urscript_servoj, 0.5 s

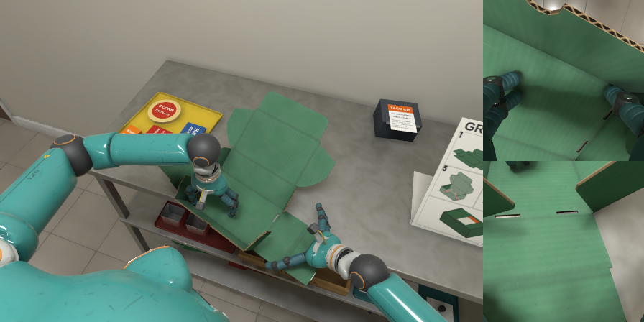R joints 27 72 -43 123 74 -27 66, 406 -162 870, 42 68 -60, 89 -43 13, 126, tips 0 -102 125, 12 103 128, -12 102 129. L joints 70 37 -60 105 72 -97 -8, 409 64 882, 1 -1 -100, -9 100 -1, 90, tips 0 54 145, 12 -53 146, -12 -53 146. Torso joints 483. Base. Camera 25 -158 1633, 58 21 -79, 34 -94 0
servoj([0.4652, 1.2650, -0.7462, 2.1461, 1.2942, -0.4725, 1.1595]) # right
rq_move(0) # right
set_thumb([0.000, -0.102, 0.125]) # right
set_index([0.012, 0.103, 0.128]) # right
set_middle([-0.012, 0.102, 0.129]) # right
servoj([1.2200, 0.6437, -1.0419, 1.8293, 1.2520, -1.6993, -0.1464]) # left
rq_move(73) # left
set_thumb([0.000, 0.054, 0.145]) # left
set_index([0.012, -0.053, 0.146]) # left
set_middle([-0.012, -0.053, 0.146]) # left
set_torso([0.483])
set_base([0.000, 0.000, 0.0000])

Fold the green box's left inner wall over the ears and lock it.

servoj([0.5919, 1.2253, -0.7813, 1.9380, 1.7810, -0.5838, 0.6209]) # right
set_thumb([0.000, -0.101, 0.126]) # right
set_index([0.012, 0.102, 0.128]) # right
servoj([1.2204, 0.6211, -1.0504, 1.8505, 1.2439, -1.7082, -0.0513]) # left
set_index([0.012, -0.053, 0.147]) # left
set_middle([-0.012, -0.054, 0.147]) # left
set_base([0.000, 0.000, -0.0001])
